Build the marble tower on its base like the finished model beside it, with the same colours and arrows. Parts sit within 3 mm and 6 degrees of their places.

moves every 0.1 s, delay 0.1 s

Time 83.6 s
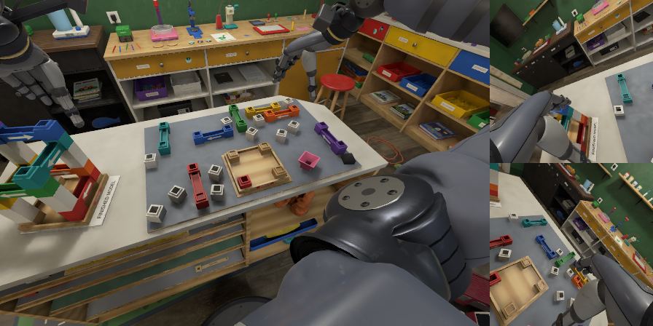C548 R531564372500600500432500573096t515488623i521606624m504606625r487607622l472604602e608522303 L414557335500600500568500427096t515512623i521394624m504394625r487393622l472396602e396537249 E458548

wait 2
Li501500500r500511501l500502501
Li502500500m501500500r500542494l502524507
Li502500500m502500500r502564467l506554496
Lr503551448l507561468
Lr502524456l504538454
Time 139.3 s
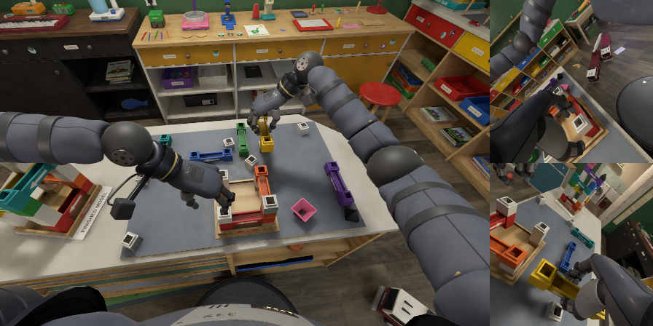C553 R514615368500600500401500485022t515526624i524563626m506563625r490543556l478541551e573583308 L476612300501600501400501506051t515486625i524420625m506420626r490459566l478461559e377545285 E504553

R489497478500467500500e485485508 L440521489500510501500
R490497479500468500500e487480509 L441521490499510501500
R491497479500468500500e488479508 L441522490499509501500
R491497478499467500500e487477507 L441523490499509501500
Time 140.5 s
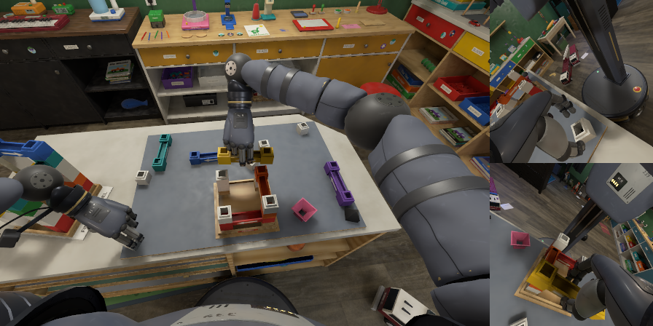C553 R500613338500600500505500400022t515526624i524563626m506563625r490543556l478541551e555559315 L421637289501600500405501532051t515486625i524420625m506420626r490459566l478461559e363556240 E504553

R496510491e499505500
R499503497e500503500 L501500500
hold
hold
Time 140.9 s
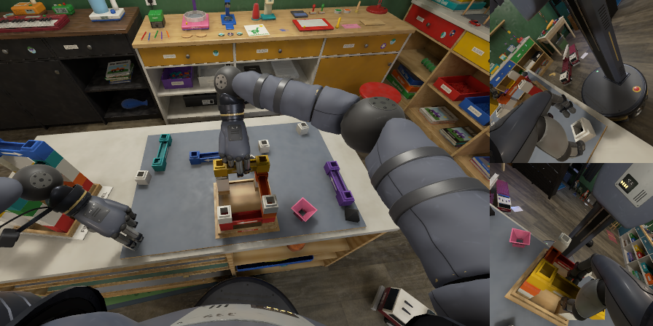C553 R498617333500600500512500401022t515526624i524563626m506563625r490543556l478541551e555561315 L421637290500600500405500532051t515486625i524420625m506420626r490459566l478461559e362556240 E504553

R500482500e500485502
R500466501500502500500e502474502
R500470501500513500500e511479501
R500484501500525500500
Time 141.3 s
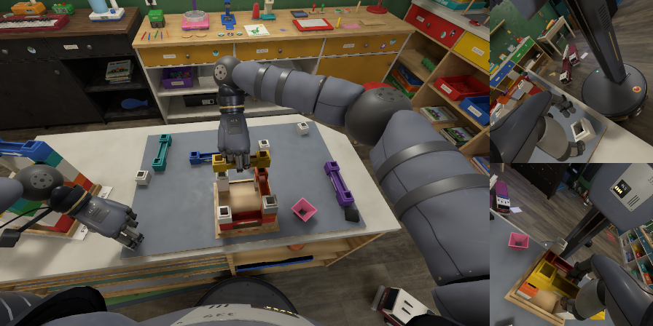C553 R498609334501600500511500401022t515526624i524563626m506563625r490543556l478541551e555556315 L421637289500600500405500532051t515486625i524420625m506420626r490459566l478461559e363556240 E504553

R501496502500531500500
R500501502500533500500
R500504501500534500500
R500503500500534500500
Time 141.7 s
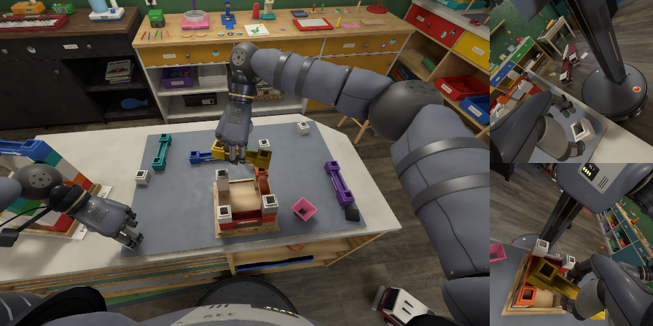C553 R498605334501600500468501405022t515526624i524563626m506563625r490543556l478541551e565554315 L421636289500600500405500532051t515486625i524420625m506420626r490459566l478461559e362556239 E504553

R500503500500534500500
R500503500500534500500
R501503501500533501500
R501504501500533501500e528495491
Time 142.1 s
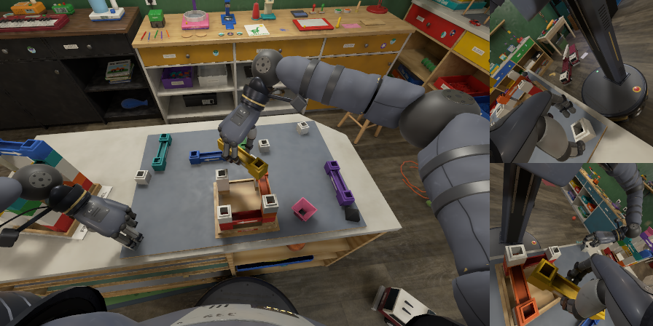C553 R497606334502600500424501434022t515526624i524563626m506563625r490543556l478541551e579556312 L421636290500600500405500532051t515486625i524420625m506420626r490459566l478461559e362556240 E504553

R500504500500534500500
R500503500500534500500
R500503500500534500500
R500503500500534500500e514479493
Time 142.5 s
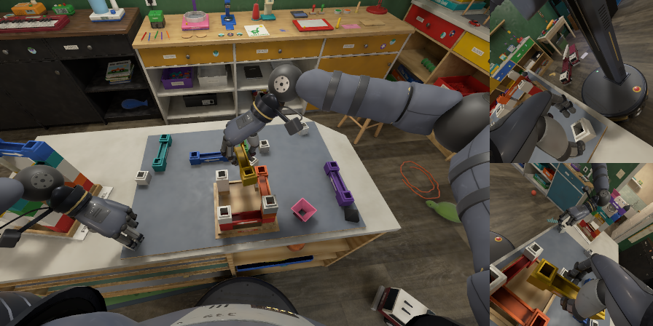C553 R498609335501600499402501480022t515526624i524563626m506563625r490543556l478541551e591554308 L421637290500600500405500532051t515486625i524420625m506420626r490459566l478461559e362556240 E504553

R500503500500533500500
R500503500500533500500
R499503500500533500500e500487499
R499503500500534500500
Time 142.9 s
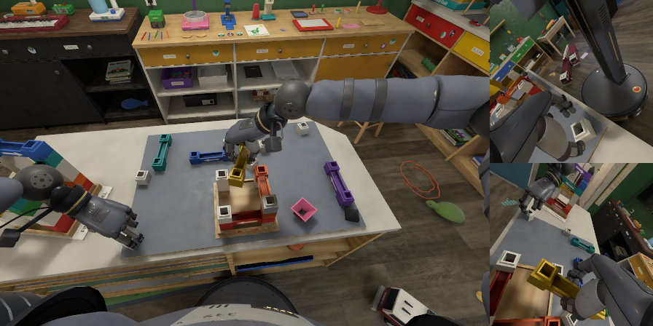C553 R498611335501600499405501531022t515526624i524563626m506563625r490543556l478541551e595545306 L421637290500600500405500532051t515486625i524420625m506420626r490459566l478461559e362556240 E504553

R500504500500535500500
R500503501500535501500t503525492i498486495m500490496
R500502501500534501500
R499502501500534500500
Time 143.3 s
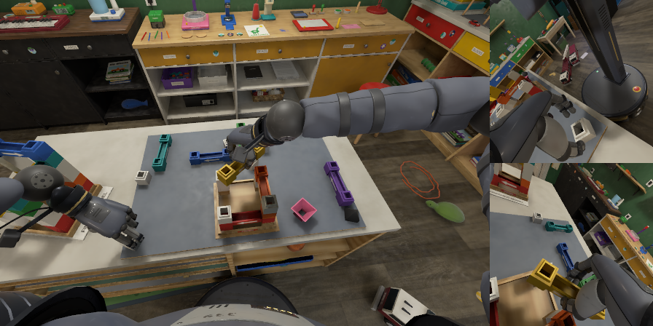C553 R498612335500600498433501574022t515526624i524563626m506563625r490543556l478541551e592545307 L421637290500600500405500532051t515486625i524420625m506420626r490459566l478461559e362556240 E504553

R500503501500532500500e478503509
R500504500500529500500
R500507500500522500500
R499510500500515500500
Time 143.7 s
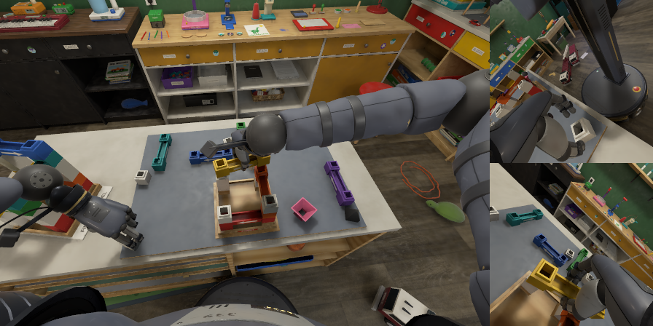C553 R498613335499600499475501597022t515526624i524563626m507563625r490543556l478541551e584547311 L421636289500600500405500532051t515486625i524420625m506420626r490459566l478461559e363556240 E504553

R500508500500508499500
hold
hold
hold
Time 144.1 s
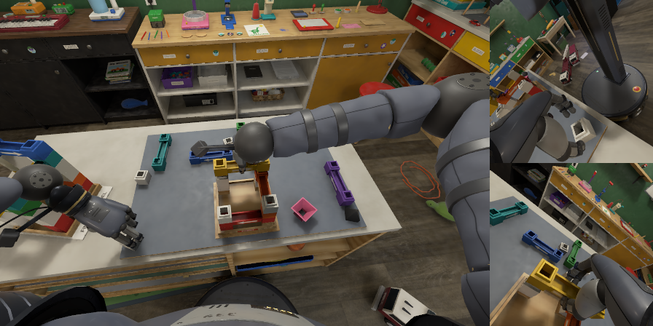C553 R497616335499600499489501599022t515526624i524563626m507563625r490543556l478541551e580549312 L421636290500600500405500532051t515486625i524420625m506420626r490459566l478461559e362556240 E504553

R500503499 L500511500t500495500i500505500m500506500
R500507499 L500522501499500501500
R500509500 L499521501t500495500i500505500m500506500
R501509501500500501500 L500513500500500500500t500495500i500505500m500506500
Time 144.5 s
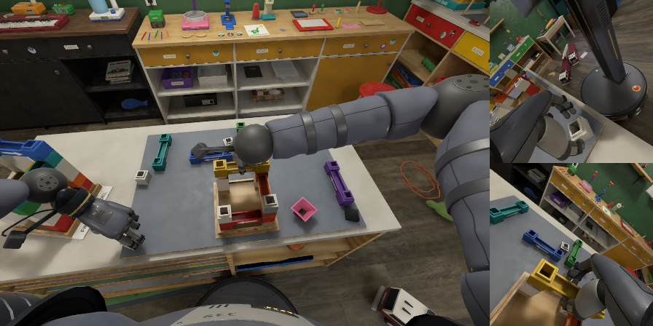C553 R497618335499600499489501599022t515526624i524563626m507563625r490543556l478541551e580550312 L421641290500600499405500532044t515483625i524424625m506424626r490459566l478461559e362556243 E504553

R501508499 L500506499t500496500i500505500m500506500
R500506499 Lt500496500i500505500m500506500
R500504500 Lt500495500i500505500m500506500
Lt500500499i500505500m500500499
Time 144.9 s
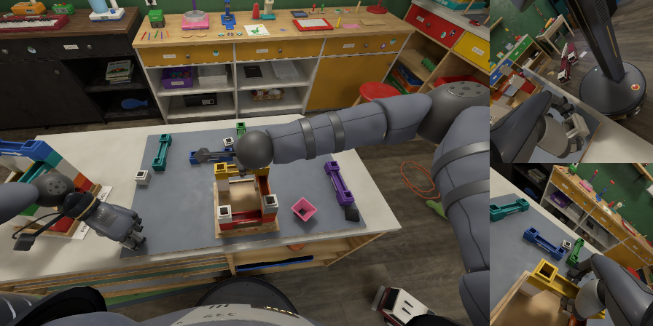C553 R497621335498600499489500599022t515526624i524563626m507563625r490543556l478541551e580553312 L421645290500600499405500532034t515479625i524430625m506431626r490459566l478461559e363556246 E504553

Lt500494499i499502500m500503499
Rt504525492 Lt501484496i499505498m500507497r500500497l501500498
Lt502475494i498509497m499512496
Lt503474493i499511497m499513496r500500497l501500497
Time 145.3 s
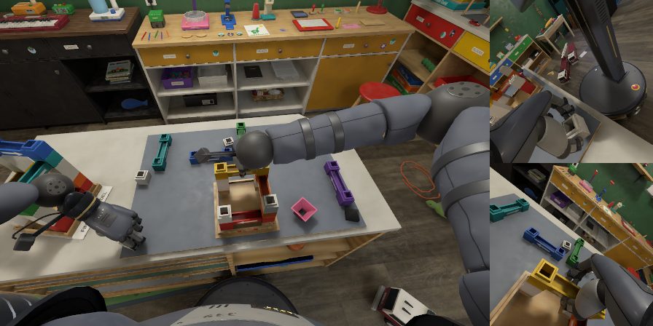C553 R497621335498600499489500599022t515526624i524562625m507563625r490543556l478541551e580553312 L421645290500600499405500532032t515479624i524431626m506432626r490459566l478461559e363556246 E504553

Lt502475493i499512497m499513495r500500497
Ll500500498
Rt503519495i498490497m499493498 L500497500r500500497l500500498
R500502500t501507499i499496499m500497499 L501485501r500500497l500499498
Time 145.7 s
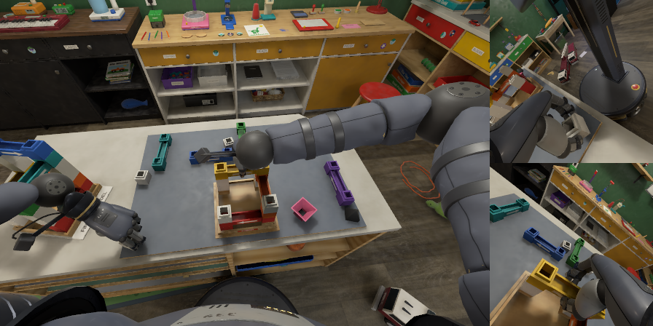C553 R497621335498600499488500599022t515526624i524563625m507563625r490543556l478541551e580553312 L421645290500600499405500532031t515477624i524432625m506432625r490459562l479461556e363556246 E504553

R500501499t500499500i500501500m500501500 L504470501
Rt500498500i500502500m500502500 L515462503500498500500r500499497l500499498
R500500499t500497500i500503500m500503500 L529461505500497500500
Rt500496500i500504500m500504500 L540468507500494500500
